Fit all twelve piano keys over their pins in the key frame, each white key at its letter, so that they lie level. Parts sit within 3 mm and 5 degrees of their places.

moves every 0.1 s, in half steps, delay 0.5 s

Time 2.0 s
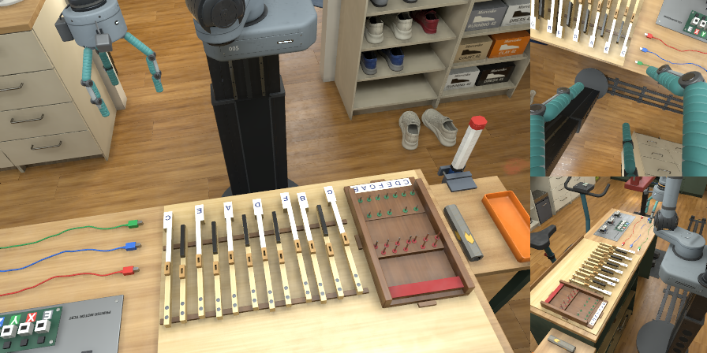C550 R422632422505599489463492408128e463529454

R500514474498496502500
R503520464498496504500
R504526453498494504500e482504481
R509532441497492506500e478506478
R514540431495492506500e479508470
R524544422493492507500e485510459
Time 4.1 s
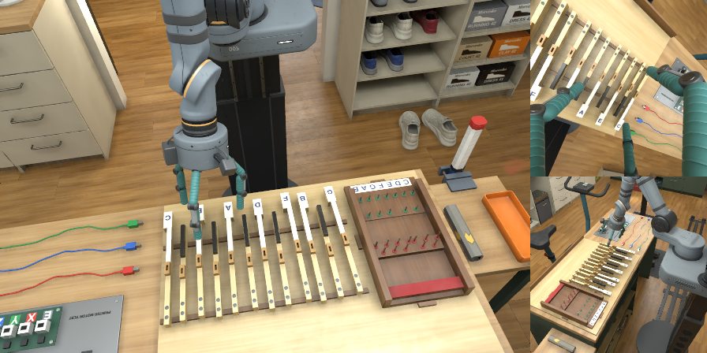C550 R468671368494594466491466407128e471545412

R574518516488486497500e562528503
R560514517490488497500
R549510516492488497500
R539508513494490497500
R527506510496494498500e523512512
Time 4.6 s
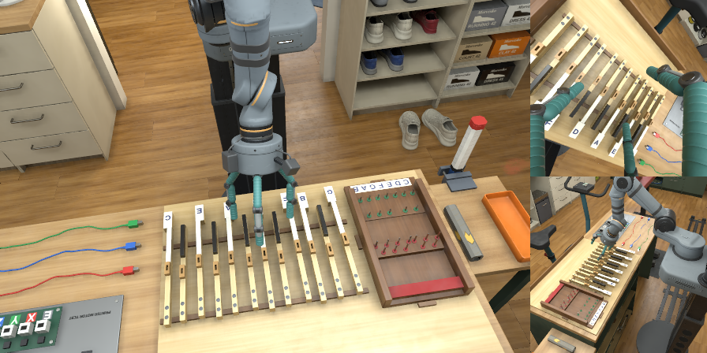C550 R495680367500588453502453412128e491555405

R515504507e513506513
R504500504500498498500e500502502
R502500500
hold
hold
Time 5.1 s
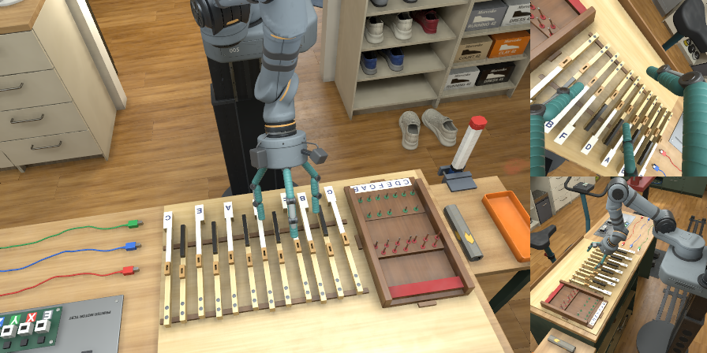C550 R509683371507584446510445417128e506562406

R506510505500500500460
R515524509500500500460e517524511
R523536512500498500460
R525542516500498502460e535544513
R525542516500500502460
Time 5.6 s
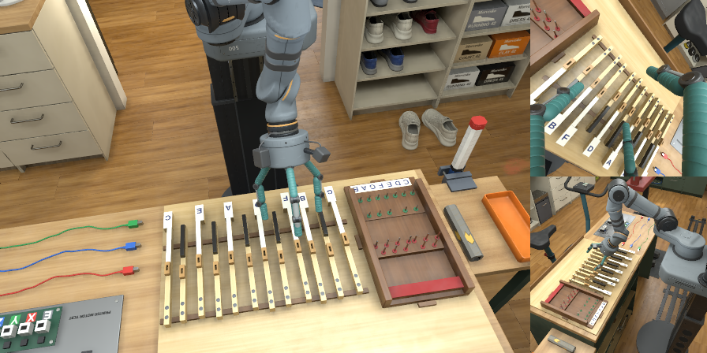C550 R510683372508583445510445417128e507563407

R523538514500500500460
R519528510500498500460
R511518507500500500460
R506508503500500500460
R502502502500500500460
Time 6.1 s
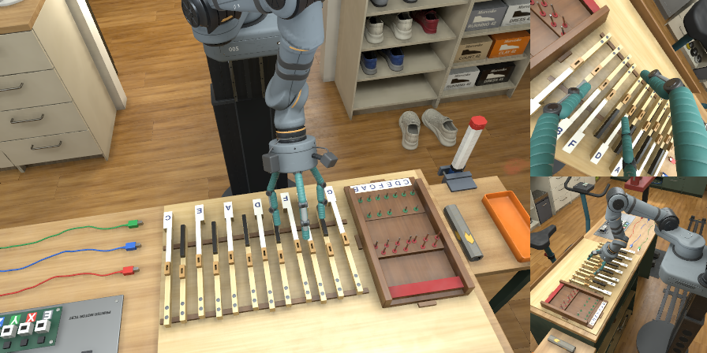C550 R515691375508583445512445417102e513570409

R500500500500500500460
R500500500500500500467
hold
R502506496
R505522488
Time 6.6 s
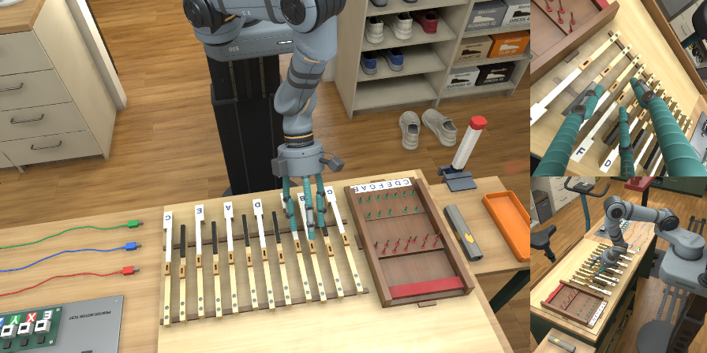C550 R518697377508583445512445418057e519577410

R508536479
R508538477
R503530482
R501524486
R501518490
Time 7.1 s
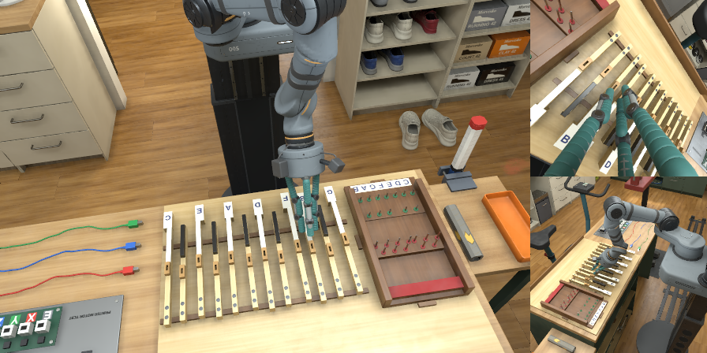C550 R519698376508583445512445418020e519578410

hold
hold
hold
R498500500500500500492
hold
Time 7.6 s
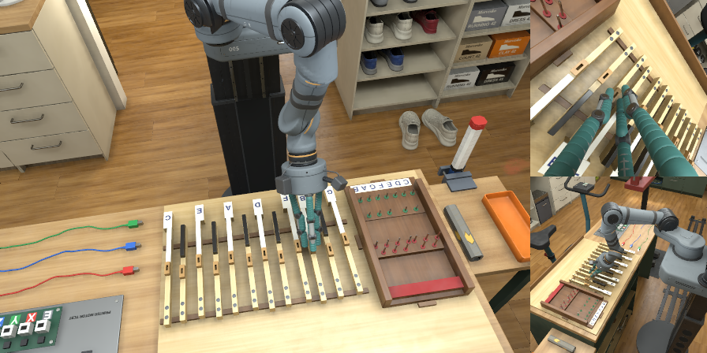C550 R520707371507583445512445417020e519586406

hold
hold
hold
hold
R500486500500500500506
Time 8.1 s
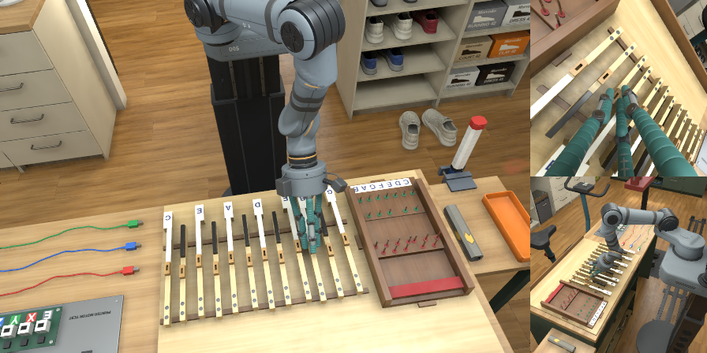C550 R520707371508583445512445417017e519587406

R500470500
R500456500
R502446502
R516436501498500502500
R536434499
R564452499496500504500
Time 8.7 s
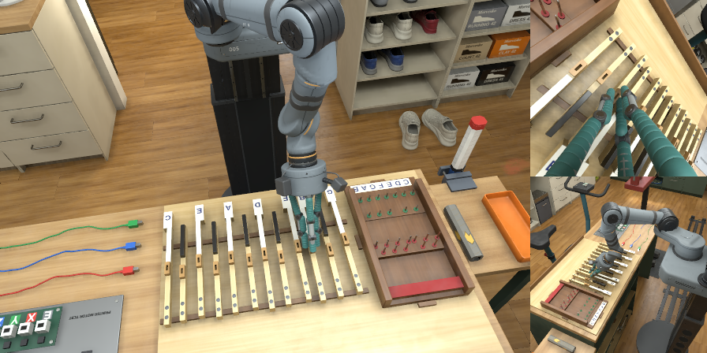C550 R520705371508583445512445417015e519586406

R586474499496502504500
R596490498494502504500
R596498498
R586502499496500502500
R576502500496500502500
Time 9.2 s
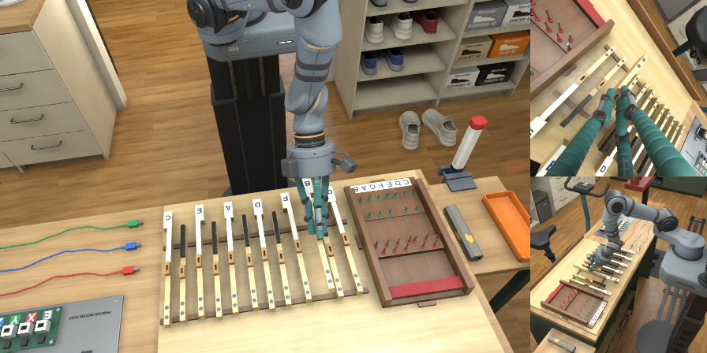C550 R525690371507583445512444418015e519571411

R562506499
R546512500498500500500
R528514500498500500500
R514512499
hold
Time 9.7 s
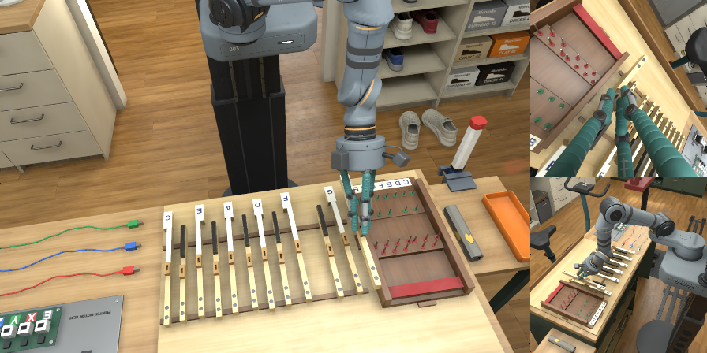C550 R551688371503581442514442420015e540570420

hold
R500500500
hold
hold
hold
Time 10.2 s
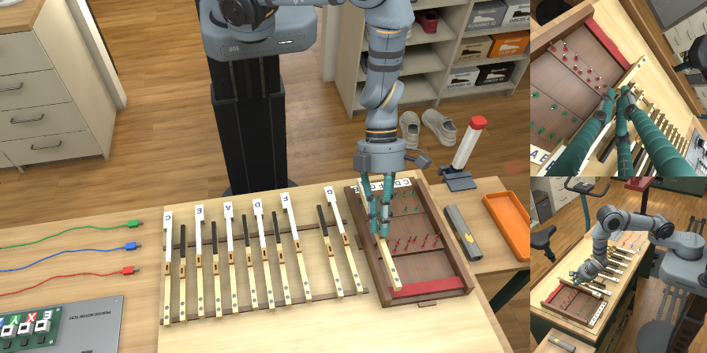C550 R558691371502581441514441420015e546574421

R498504502500498500500
R498508504500498498500
R500510502
R500512502
R502512500
R502510500
R500510500
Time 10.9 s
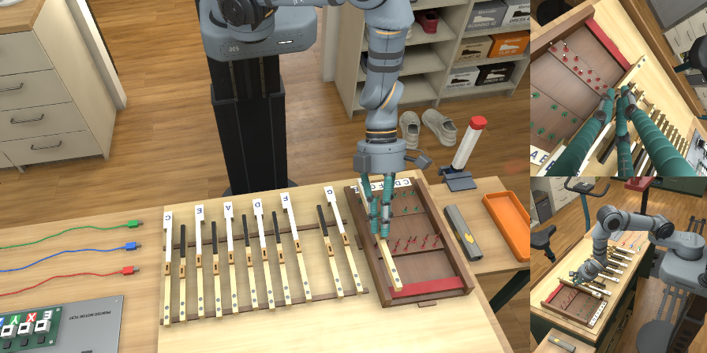C550 R558692371503581441514441420015e545574421

R500510502
R500510500
R500512500
R500512500
R500510500
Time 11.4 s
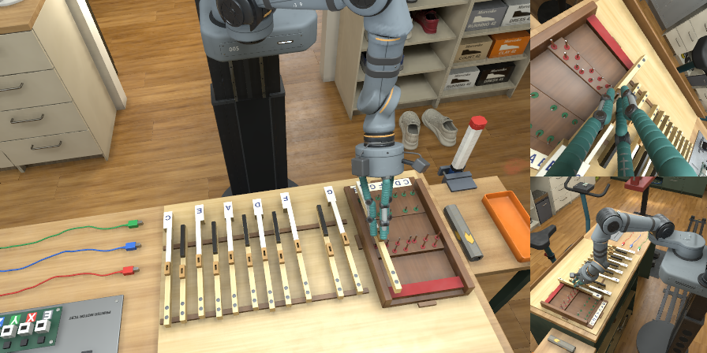C550 R559695372504581441514441420015e546578421

R500510500
R500510500
R500510500502500500500
R500510498506500500500
R500510498506500502500
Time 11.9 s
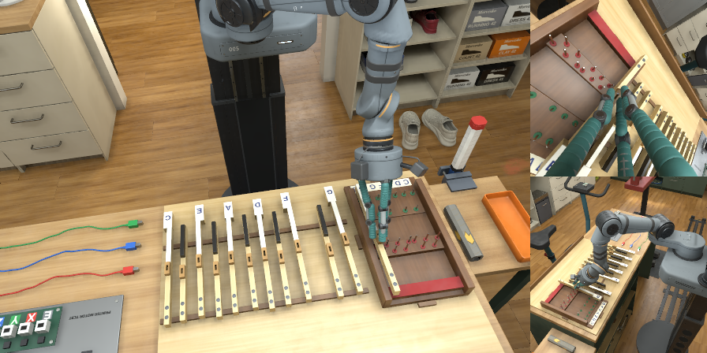C550 R559698372504581441514441420015e547580420

hold
R500502500
hold
R500500500
R500500500500500500510
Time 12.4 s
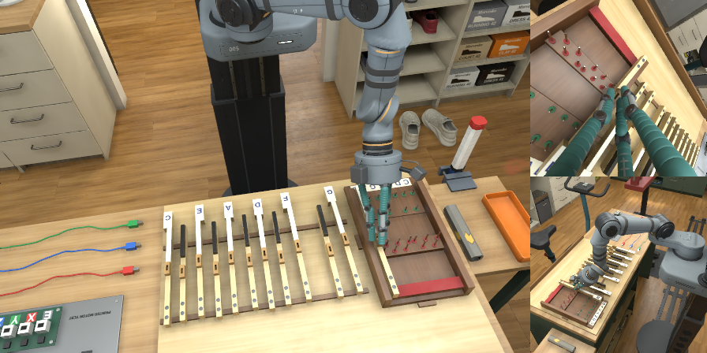C550 R559701371504582443514443419015e546582419

R500500500500500500504
hold
hold
hold
hold
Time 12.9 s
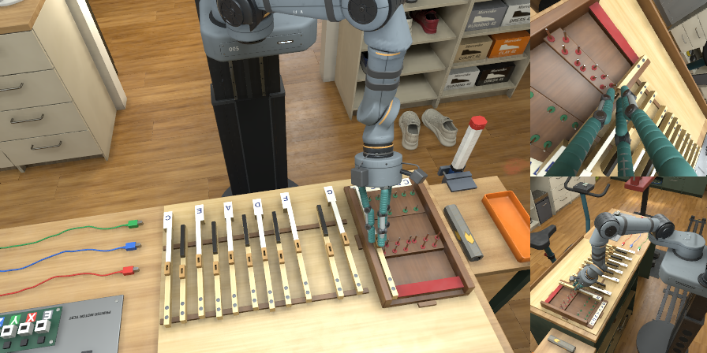C550 R558702371503583444514444418015e547583419

R498486500
R494470502
R476464504500500498500
R454470506
R432480508502500496500
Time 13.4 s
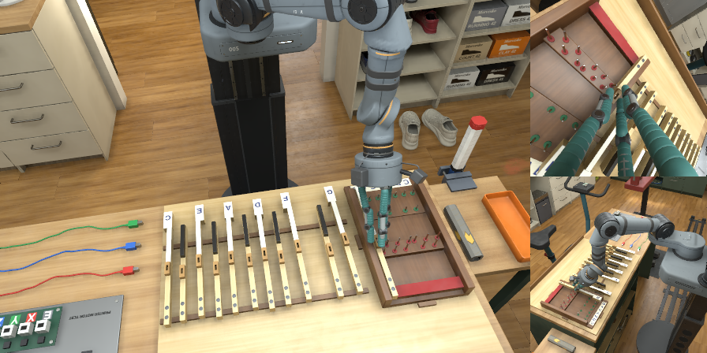C550 R558702371503583444514444418019e546583419

R421490511502500496500
R421498511
R429502510500500498500
R441506509500500496500
R450510508
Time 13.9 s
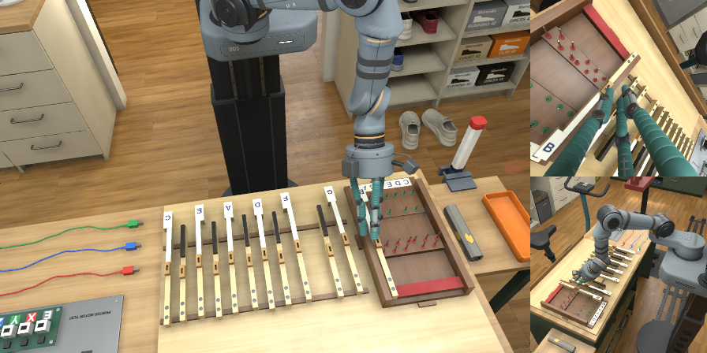C550 R552694372505583444514444419019e542576419

R466514505502502498500
R482516501
R494510500
hold
hold
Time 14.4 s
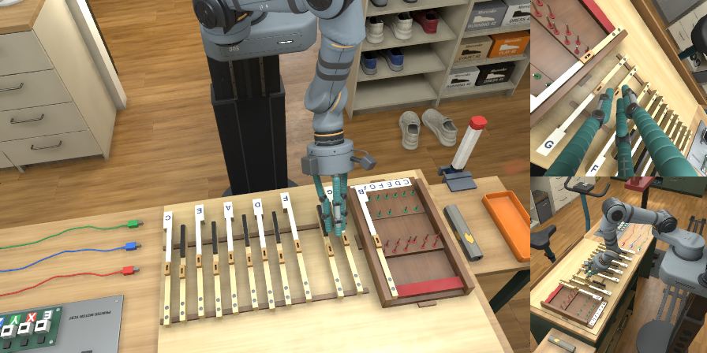C550 R533694375508582444512443418019e528574415

hold
R505516490500500502505
R510532479
R508538475
R504532480
R501526486
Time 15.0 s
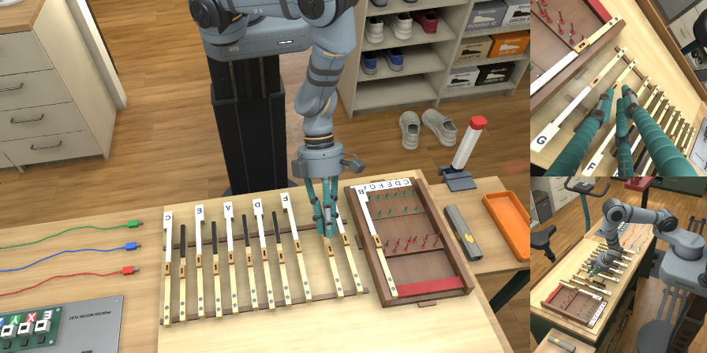C550 R529697375508583444511444418019e526577414

R501520490
R501512492
hold
hold
hold
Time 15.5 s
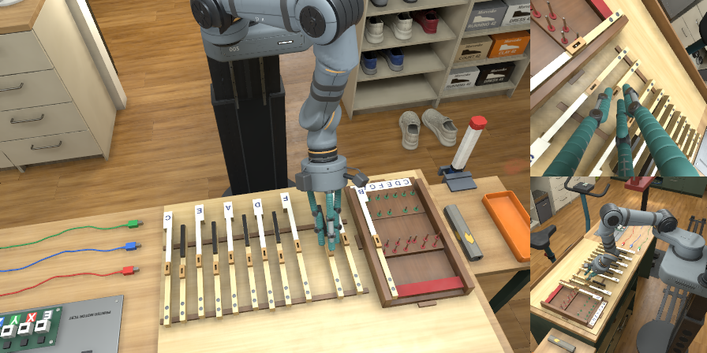C550 R530704371507583444511444418024e526584410

R500498502500500500488
hold
hold
hold
hold
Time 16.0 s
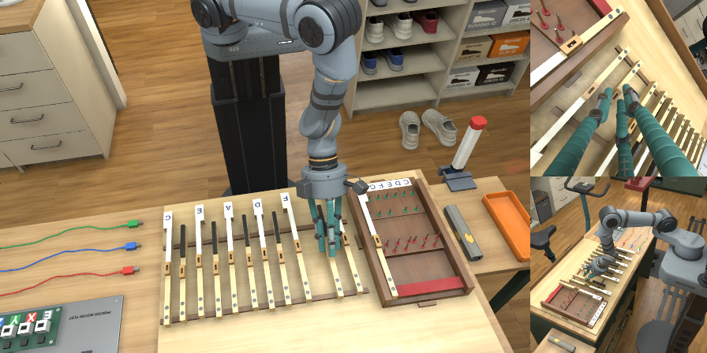C550 R531707369507583444511444418024e526587409

hold
hold
R500500498500500500506
hold
R500500500
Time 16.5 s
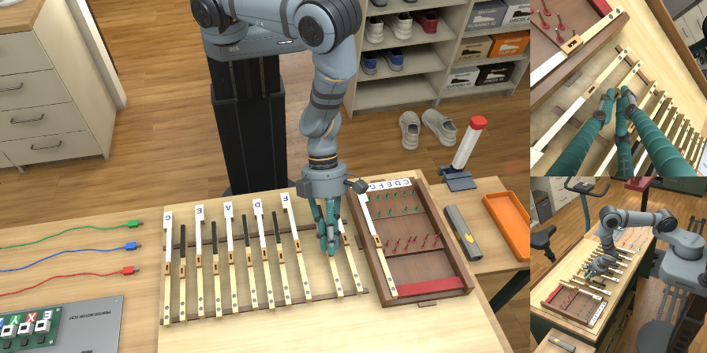C550 R531707369507583444511444418016e526587409

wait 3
R500486500
R500468500
R500452500
R504442500
R522436498498500502500
R548438496496500502500
R576458496494500502500
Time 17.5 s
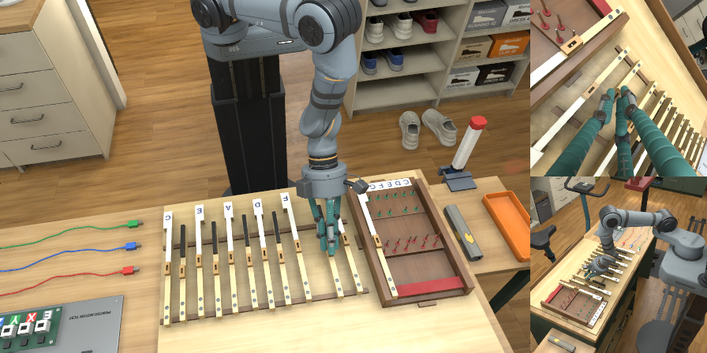C550 R531706369507583444511444418015e526586409

R594482496494500502500
R594496496494500502500
R584500495494500502500
R566506497
R550510498496498500500
